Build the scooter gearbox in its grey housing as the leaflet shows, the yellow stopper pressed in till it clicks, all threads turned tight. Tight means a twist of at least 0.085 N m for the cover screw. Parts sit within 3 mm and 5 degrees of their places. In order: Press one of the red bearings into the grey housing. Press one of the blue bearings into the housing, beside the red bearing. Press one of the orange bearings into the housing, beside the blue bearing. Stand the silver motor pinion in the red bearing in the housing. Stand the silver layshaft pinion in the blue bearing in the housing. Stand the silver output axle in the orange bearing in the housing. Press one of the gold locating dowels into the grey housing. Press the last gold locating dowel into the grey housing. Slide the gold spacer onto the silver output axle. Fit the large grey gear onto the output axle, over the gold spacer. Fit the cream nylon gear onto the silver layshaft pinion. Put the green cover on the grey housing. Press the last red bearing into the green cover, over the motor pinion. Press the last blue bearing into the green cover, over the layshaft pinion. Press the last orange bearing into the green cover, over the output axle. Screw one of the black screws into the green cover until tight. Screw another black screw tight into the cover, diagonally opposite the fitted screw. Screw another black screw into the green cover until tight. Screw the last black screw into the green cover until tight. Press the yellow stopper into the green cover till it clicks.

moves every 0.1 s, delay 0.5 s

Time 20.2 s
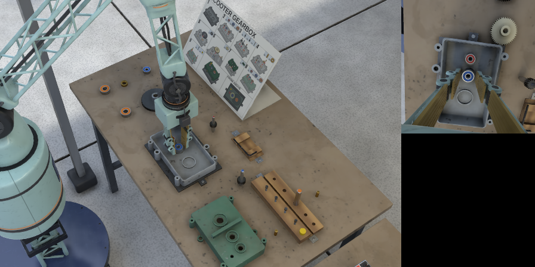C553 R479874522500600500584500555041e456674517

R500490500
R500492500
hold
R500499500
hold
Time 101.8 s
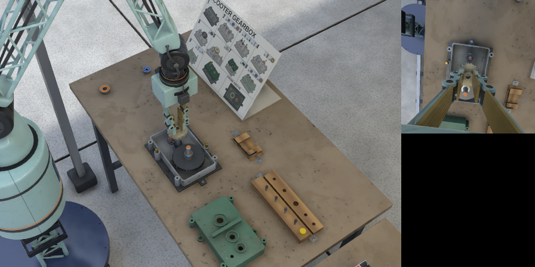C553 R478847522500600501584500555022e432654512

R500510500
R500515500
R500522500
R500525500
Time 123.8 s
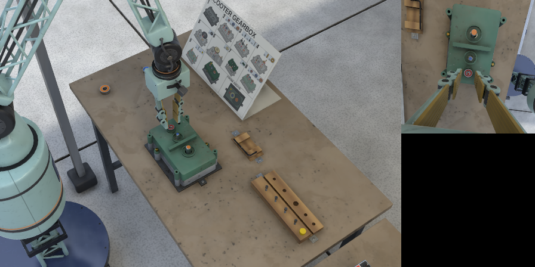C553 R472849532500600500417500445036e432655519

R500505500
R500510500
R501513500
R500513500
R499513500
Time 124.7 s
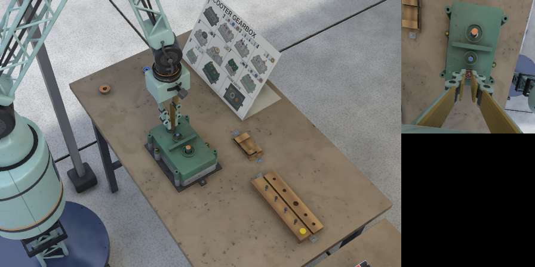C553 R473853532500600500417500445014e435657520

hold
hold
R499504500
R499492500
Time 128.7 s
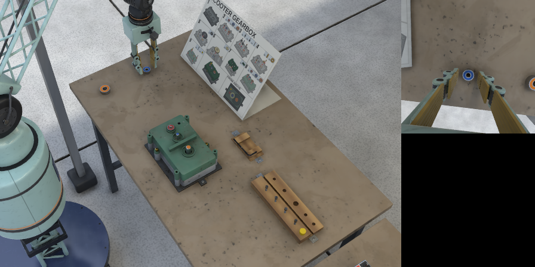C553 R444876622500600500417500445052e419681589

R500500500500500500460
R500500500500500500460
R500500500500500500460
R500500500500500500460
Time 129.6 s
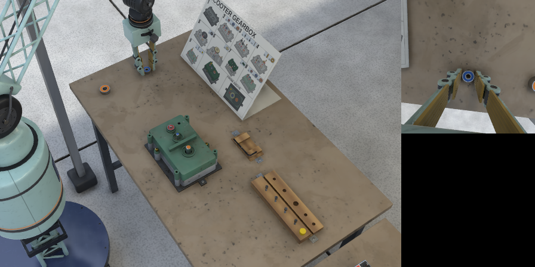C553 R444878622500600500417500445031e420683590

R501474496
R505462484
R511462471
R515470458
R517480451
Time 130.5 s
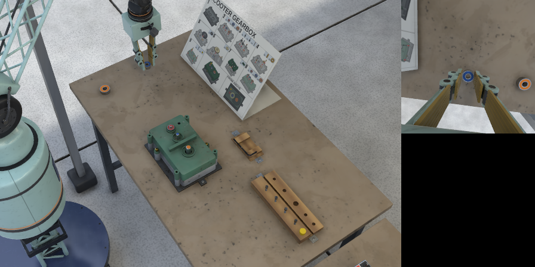C553 R446865615501600501417501445031e416672579

R519492446
R519492446
R519492446
R519492446
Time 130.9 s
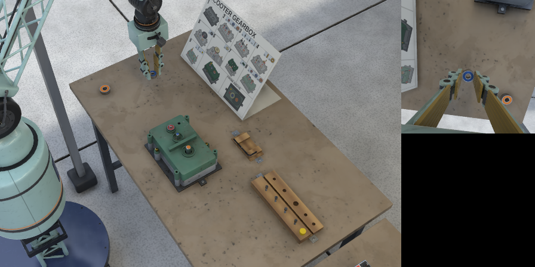C553 R454858594500600502417501445031e421664562

R519492446
R519492446
R519492446
R518492446
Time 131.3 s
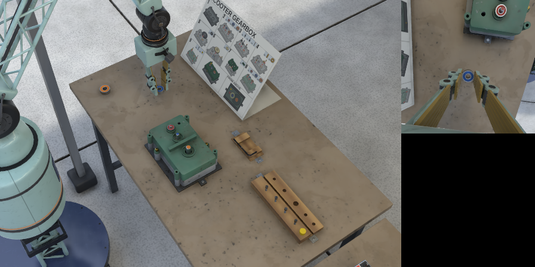C553 R462854571500600502417501445031e427660546

R517494450
R515496456
R511500469
R507503481
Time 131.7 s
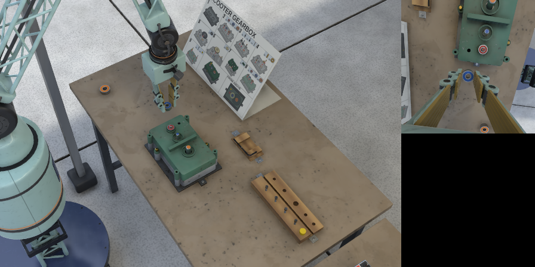C553 R469851551500600502417501445031e430656529

R504504492
hold
hold
R500500500
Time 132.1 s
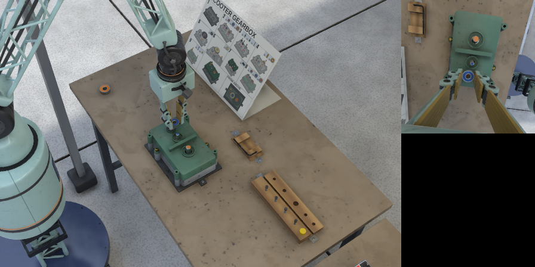C553 R476848529500600503417501445031e432654514

hold
R500504500
R500508500
R500511500
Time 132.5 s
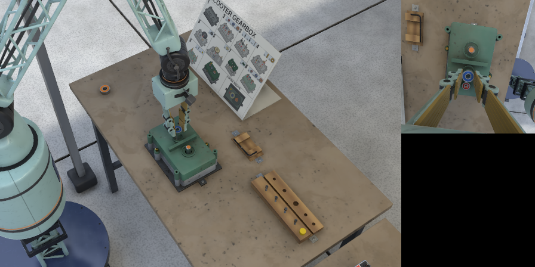C553 R479848522500600501417500445031e434655512

R500510500
R500513500
R500516500
R499518500
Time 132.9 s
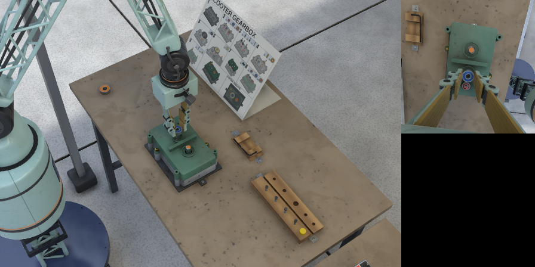C553 R478849522500600500417500445031e435656512

R499518500
R499514500
hold
R500503500
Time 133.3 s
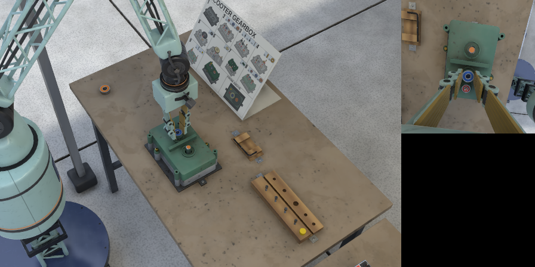C553 R479853522500600500417500445031e438658513

R500500500500500500512
R500499500
hold
hold
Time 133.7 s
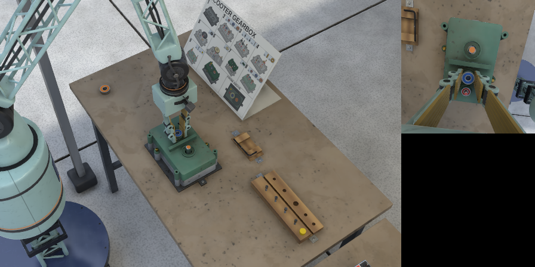C553 R479857522501600500417501445031e442661514

R500499500
R500494500
R500488500
R500483500
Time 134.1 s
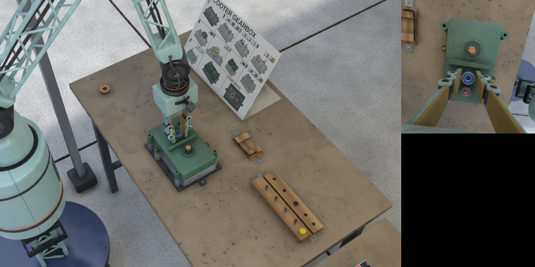C553 R479857522500600500417500445042e442661514

R500482500
R500486500
R500491500
hold
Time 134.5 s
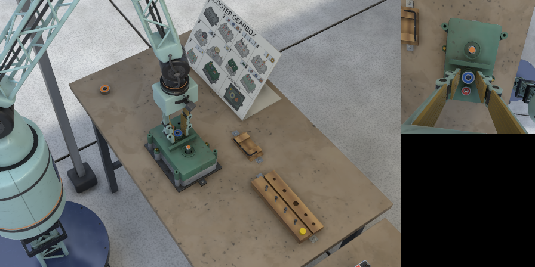C553 R479856522500600500417500445042e441660514

R500499500
hold
R500500500500500500474
hold
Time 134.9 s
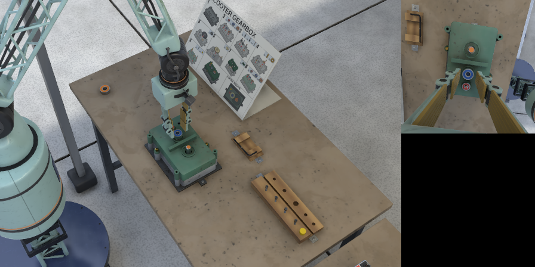C553 R479849522500600500417500445042e435656512

hold
hold
hold
hold
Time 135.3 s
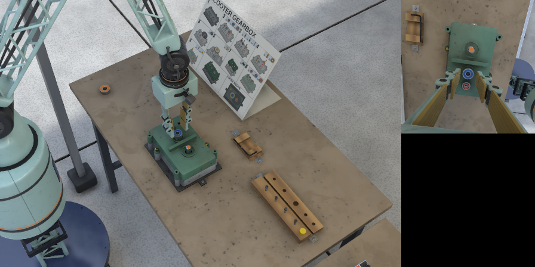C553 R479848522500600500417500445042e434655512

R500503500
R500508500
R500512500
R500513500
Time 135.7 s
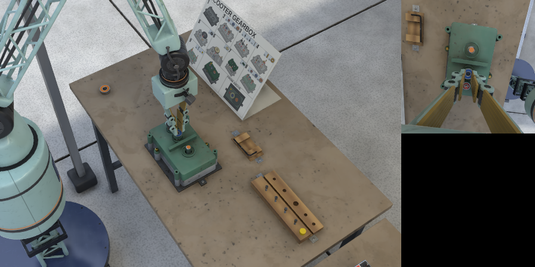C553 R479848522500600500417500445016e434655512

R499514500
R499518500
R499522500
R499520500
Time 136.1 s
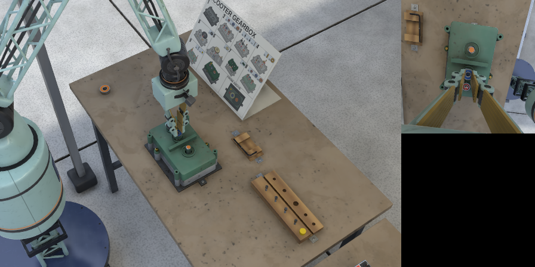C553 R479851522500600500417500445016e435656513

R498516500
hold
hold
R499504500
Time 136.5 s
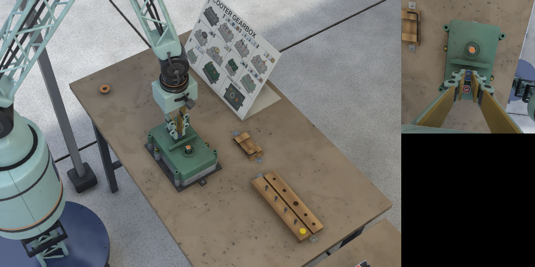C553 R479854522501600500417501445016e439659513

R499492500
R498471500
R496455502500500500540
R485461514500500500540
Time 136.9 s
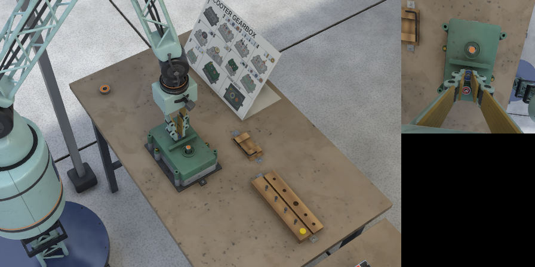C553 R479856522501600500417501445017e440660514

R475478527500500501540
R466495535500500501540
R463506536500500501534
R463512536
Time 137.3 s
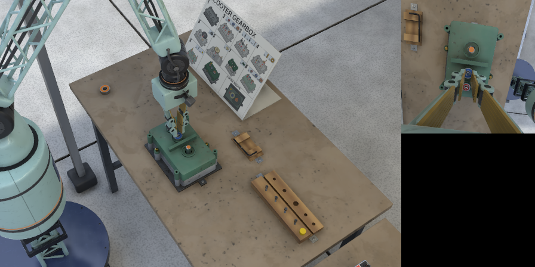C553 R478848522500600500417500445016e435656513

R463513537
R463513537
R463514537
R463514536
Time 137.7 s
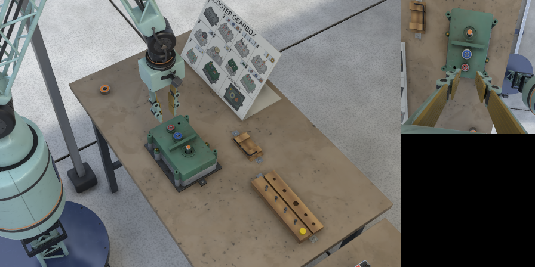C553 R467840533501600499416500445048e421648517

R462514536
R463514537
R462514537
R463514536
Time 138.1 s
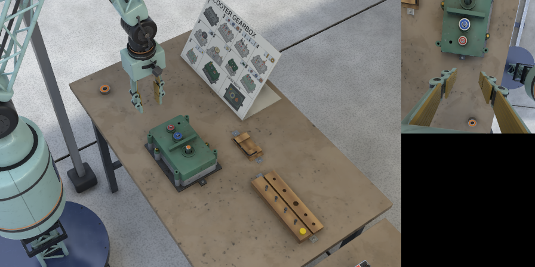C553 R451846549501600499416500445061e418649530

R462513536502501501500
R463513536
R463514537
R464517536
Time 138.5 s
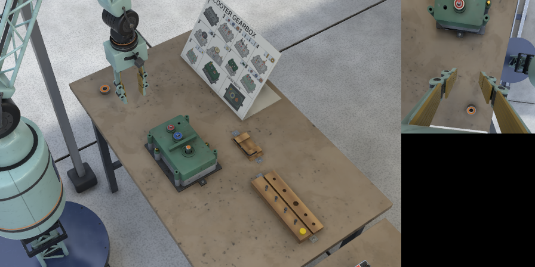C553 R436852564501600499417500445061e413652546

R466519534
R472524529
R479526521
R488522512
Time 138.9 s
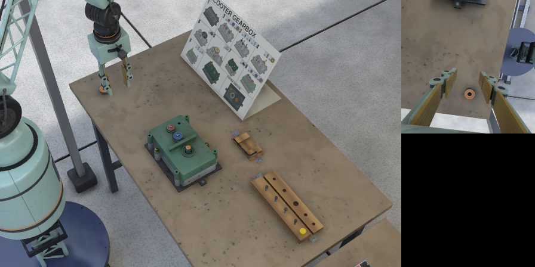C553 R420858580501600499417501444061e407656562

R495514506
R499506502
hold
R500500500
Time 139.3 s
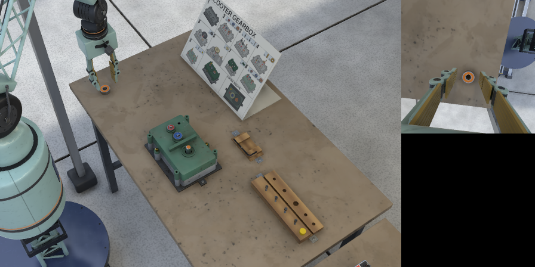C553 R407867593500600500417500445061e400664579

hold
R500501500
R500506500
R500511501
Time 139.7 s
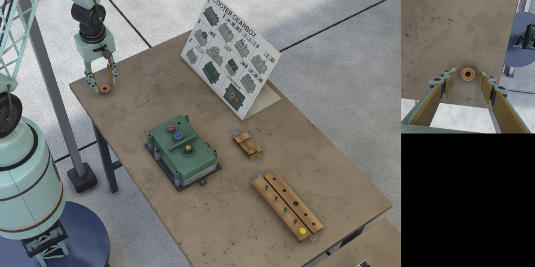C553 R405872595500600500416500445061e400670587

R500514501
R499512500
R500508500
R500505500
